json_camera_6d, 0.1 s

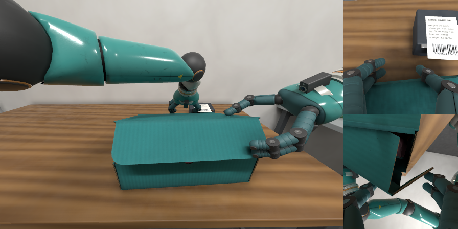R 147 24 234, -87 43 26, 5 59 -80, 88, tips 0 -53 146, 12 53 147, -12 51 146. L 51 -9 502, 0 48 88, 100 8 -4, 59, tips 0 38 145, 12 -38 147, -12 -37 147. Base. Head 0 24. Camera 1075, 0 -91 -40
{"right": {"position": [0.147, 0.024, 0.234], "rotation": [0.496, 0.682, 0.537, 0.055, 0.593, -0.803], "gripper": 0.088, "thumb": [0.000, -0.053, 0.146], "index": [0.012, 0.053, 0.147], "middle": [-0.012, 0.051, 0.146]}, "left": {"position": [0.051, -0.009, 0.502], "rotation": [0.090, -0.876, 0.474, 0.996, 0.079, -0.042], "gripper": 0.059, "thumb": [0.000, 0.038, 0.145], "index": [0.012, -0.038, 0.147], "middle": [-0.012, -0.037, 0.147]}, "base": [0.000, 0.000, 0.000], "head": [0.000, 0.416]}

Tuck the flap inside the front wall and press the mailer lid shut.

{"right": {"position": [0.147, 0.024, 0.238], "rotation": [0.496, 0.653, 0.572, 0.055, 0.634, -0.771], "gripper": 0.067, "thumb": [0.000, -0.042, 0.146], "index": [0.012, 0.048, 0.147], "middle": [-0.012, 0.040, 0.146]}, "left": {"position": [0.050, -0.007, 0.502], "rotation": [0.097, -0.875, 0.475, 0.995, 0.087, -0.041], "gripper": 0.060, "thumb": [0.000, 0.039, 0.146], "index": [0.012, -0.038, 0.147], "middle": [-0.012, -0.038, 0.147]}, "base": [0.000, 0.000, 0.000], "head": [0.000, 0.416]}
